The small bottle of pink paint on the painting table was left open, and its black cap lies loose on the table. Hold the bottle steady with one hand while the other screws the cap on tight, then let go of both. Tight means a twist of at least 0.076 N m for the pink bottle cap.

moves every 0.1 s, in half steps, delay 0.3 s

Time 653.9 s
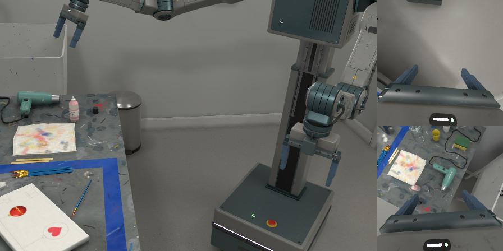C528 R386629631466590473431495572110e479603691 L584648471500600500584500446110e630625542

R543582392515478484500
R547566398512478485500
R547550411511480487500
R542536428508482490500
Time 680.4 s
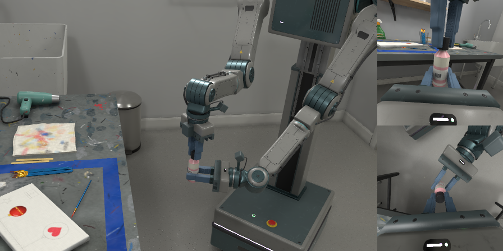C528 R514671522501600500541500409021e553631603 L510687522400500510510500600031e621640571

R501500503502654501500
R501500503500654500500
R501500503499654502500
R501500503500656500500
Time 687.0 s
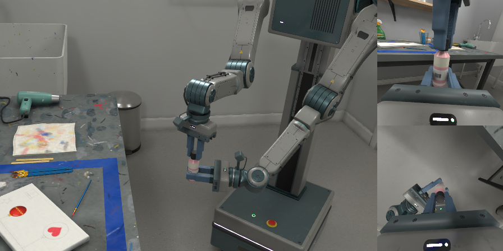C528 R514672522500600501430500571021e553631603 L510686522400500510510500600031e621640571

R501496503499632502500
R501496503500632500500
R499496502500634500500
R499496502500634500500
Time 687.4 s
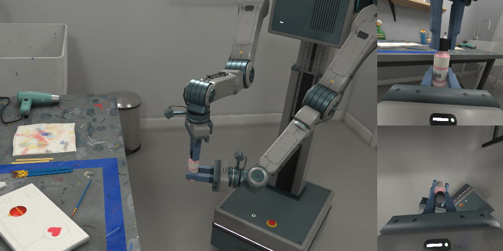C528 R514672522500600500494500600021e553631603 L509686522400500510510500600031e621640571

R499496502499632502500
R501496503501620503500
R501496503501604503500
R502496501500570500500
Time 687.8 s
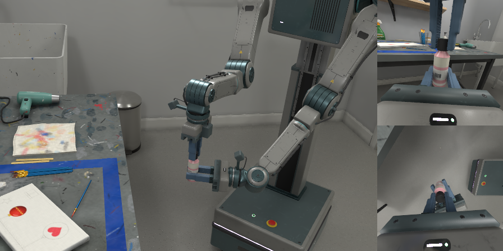C528 R514672522501600500554500584021e553631603 L509686522400500510510500600031e621640571

R502496501500540500500
hold
hold
hold
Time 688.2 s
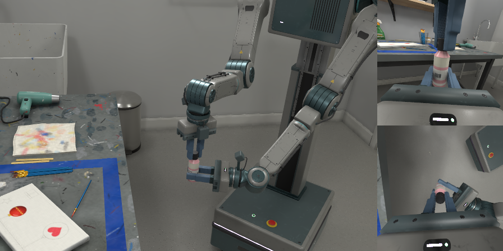C528 R514672522500600501589500545022e553631603 L510686522401500510510500599031e621639571

hold
hold
L501496503
hold
R502494501
hold
hold
L501496503500498500524
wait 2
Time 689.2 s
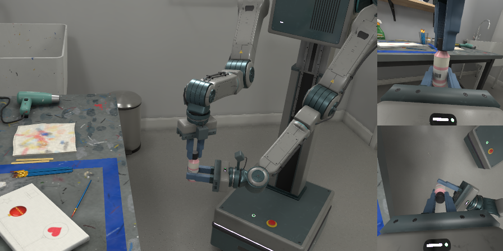C528 R514672522500600501590500543021e553631603 L510686522401500510510500599031e621640571

hold
hold
hold
R497490503 L510496502500500500540
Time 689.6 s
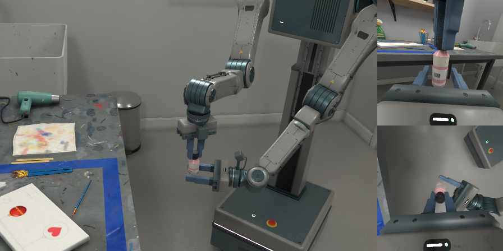C528 R514672522500600500591500542021e553631603 L510686522400500509509500600055e621640571

R486476503 L522496500500500500540
R466452506 L546498498500500500534
R441428514 L574496496
R416422530 L599496493
R393436556 L614496492
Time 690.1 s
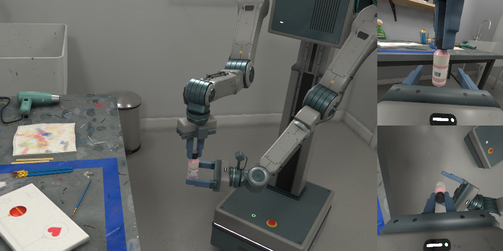C528 R513670522500600500591500542021e552630602 L511686522400500509509500600095e623642573

R379458576 L612496491
R371478592 L599496493
R367488597 L579496496
R367492602 L557496496
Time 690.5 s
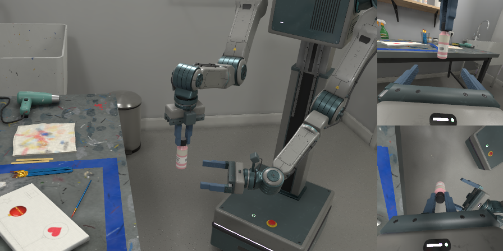C528 R500660527500600500591500542021e540629605 L526686521400500509509499600110e636651580

R367494602 L537498499
R369494602
R369494602
R369494602
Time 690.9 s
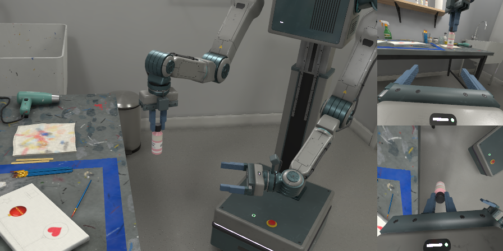C528 R479658542500600500591500542021e525630615 L538686519400500509509499600110e644654583

R369494602
R367494602
R367494602
R369494602 L502496501
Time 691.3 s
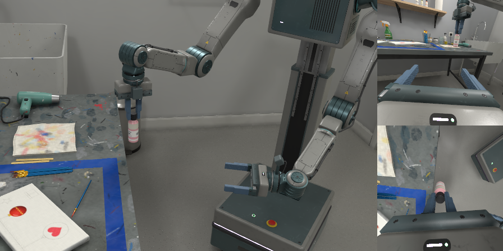C528 R458658558500600500591499542021e511628627 L539686519400500509509500600110e644655583

R370492601499500502500
R370492601
R373492599
R376492596
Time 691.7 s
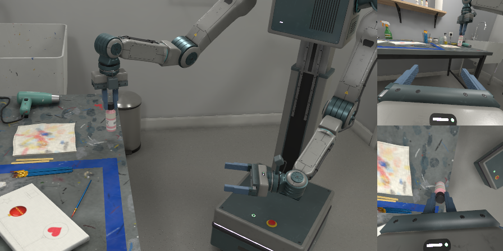C528 R439658571501600500591499542021e501624635 L539686519400500509509500600110e644655583

R387498590
R399508580
R423524563
R450540543
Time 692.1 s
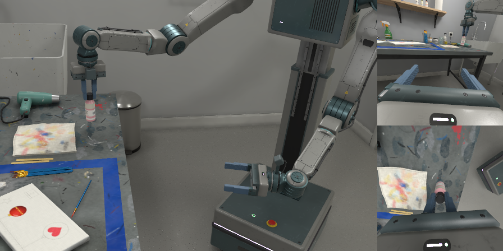C528 R416657589500600500591500542021e488611642 L539686519400500509509500600110e644655583

R474544524
R491540512
R499526504
hold
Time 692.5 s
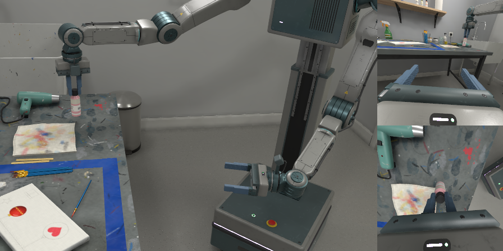C528 R404662598500600500591500542021e483603641 L539686519400500509509500600110e644655583

R504502501
hold
hold
R506496502
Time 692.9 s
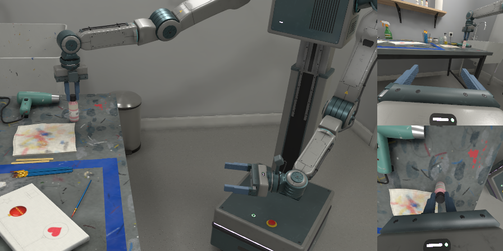C528 R402667599500600500591500542021e483601640 L539686519400500509509500600110e644655583

hold
hold
hold
R506496502500500500515
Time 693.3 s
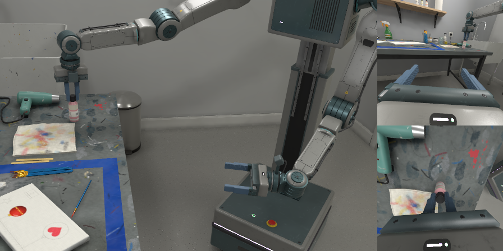C528 R402667599500600500591500542021e483601640 L539686519400500509509500600110e644655583

hold
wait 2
R504496501
hold
R504488501500500500540
